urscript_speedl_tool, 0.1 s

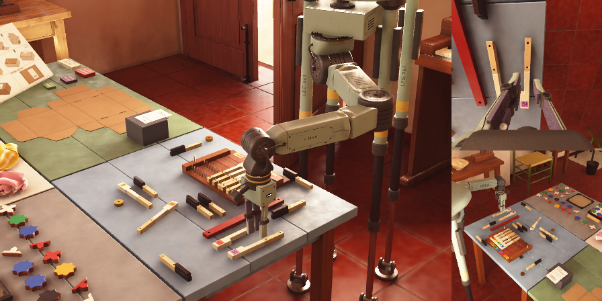R 56 940 1416, 0 100 1, 59 1 -80, 24. Base. Camera 999, -1 45 89, 100 3 0

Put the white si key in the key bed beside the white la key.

speedl(in_tool([-0.001, 0.004, 0.005, 0.00, 0.00, 0.00]), a=5)
rq_move(205)
set_base([0.000, 0.000, 0.00])
